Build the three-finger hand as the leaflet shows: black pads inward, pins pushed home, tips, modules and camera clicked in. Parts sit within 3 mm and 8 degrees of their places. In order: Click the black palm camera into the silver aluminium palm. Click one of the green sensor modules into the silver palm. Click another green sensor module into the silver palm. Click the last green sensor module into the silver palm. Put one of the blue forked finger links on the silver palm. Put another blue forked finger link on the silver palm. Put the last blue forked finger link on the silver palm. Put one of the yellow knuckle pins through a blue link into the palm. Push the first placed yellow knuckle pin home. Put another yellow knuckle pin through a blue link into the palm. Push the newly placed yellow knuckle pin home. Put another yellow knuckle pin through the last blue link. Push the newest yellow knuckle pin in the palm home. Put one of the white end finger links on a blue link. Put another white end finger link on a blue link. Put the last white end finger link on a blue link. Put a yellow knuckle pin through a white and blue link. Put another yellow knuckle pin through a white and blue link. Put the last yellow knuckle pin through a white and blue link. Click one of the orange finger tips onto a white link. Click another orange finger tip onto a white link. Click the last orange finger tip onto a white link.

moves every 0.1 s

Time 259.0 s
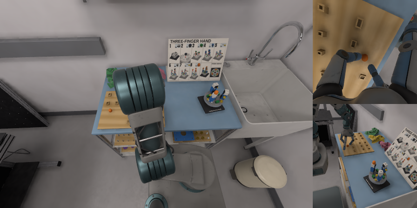C557 R478673339501600501461501408032t500475658i624500638m500526657r376500638e491553293 E498557

R500516502
R501513501
R501507499
hold
hold
Rt500505500m500495500
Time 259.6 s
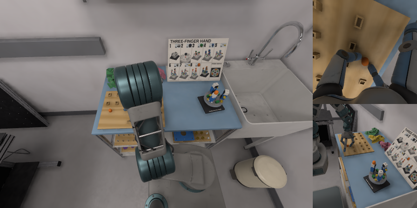C557 R478677340501600500461500408032t500475658i624500638m500526657r376500638e490555297 E498557

hold
Rt500505500m500495500
Rt500505500m500495500
Rt500504499i500500501m500495498
Rt500512494i496500504m500483491r503500502
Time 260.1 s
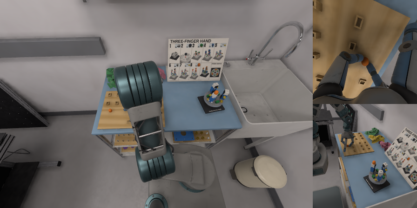C557 R478677340501600500461500408020t500481658i624500638m500520658r376500638e490555297 E498557

Rt500517490i493500506m500475485r506500506
Rt500515492m500478488r507500506
R500498500t500515491i493500505m500475485r507500505
R501491501t500517490i493500505m500472482r507500505
R505482502500501500500i493500505m500471482r507500505
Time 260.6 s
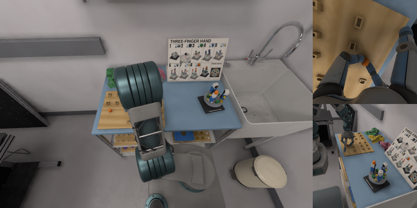C557 R478676340501600500461500408015t500484656i615500645m500518656r385500645e490554296 E498557

R517476507500502500500t500518490i493500505m500470481r507500505
R530474514500504500500i493500505m500469480r507500505
R542475520500509500500i493500504r507500505
R549477522500513500500i493500504r507500504
R553479523500516500500
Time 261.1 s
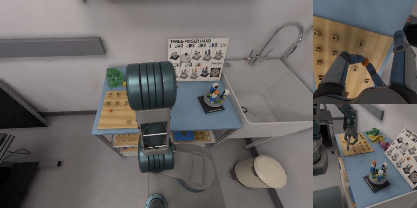C557 R495663347500600501450501414015t500484656i605500652m500518656r395500652e498550292 E498557

R555480523499517500500i494500503m500470481r502500501
R555481523499517500500i494500503r503500501
R555482523500517499500
R556483522500516499500
R556484522500516499500t500517490r504500502
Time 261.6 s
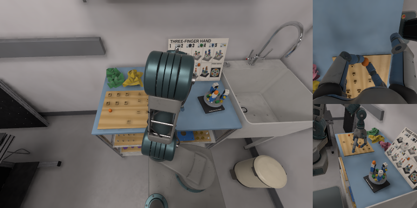C557 R524653359501600500426501433015t500484656i598500656m500518656r400500654e508550300 E498557

R556485522500515500500
R556485521500515500500e522506523
R557484520500514500500e523507522
R557484519501513500500
R558485520501512500500
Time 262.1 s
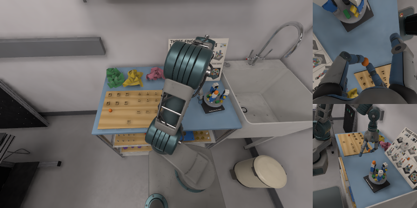C557 R553644370500600500411500454015t500484656i598500656m500518656r403500656e521552312 E498557

R558485519500512500500
R556485517500513500500
R555485515500512499500
R551486513500509499500
R544489511501506500500
